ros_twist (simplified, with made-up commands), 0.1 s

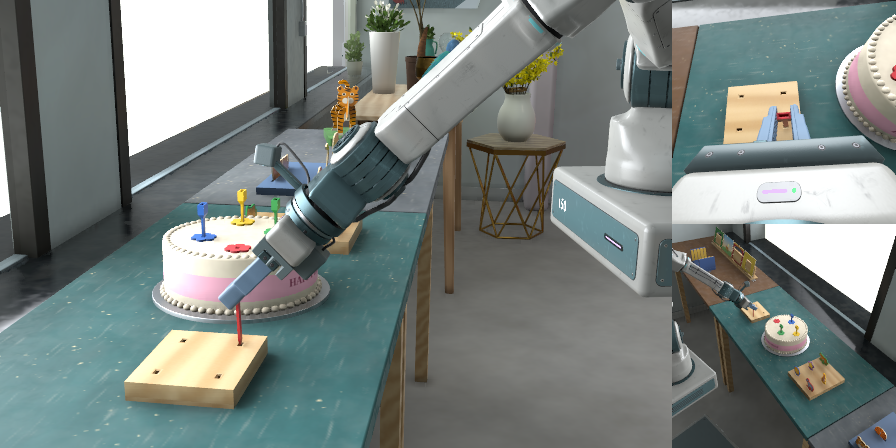R 640 186 85, 68 -15 -71, -23 -97 -1, 18. Camera 596 1168 429, -7 -96 -26, -100 7 0

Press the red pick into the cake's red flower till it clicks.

twist: {linear: {x: 0.007, y: -0.170, z: 0.144}, angular: {x: -0.02, y: -0.09, z: 0.01}}
gripper: {position: 0.000}
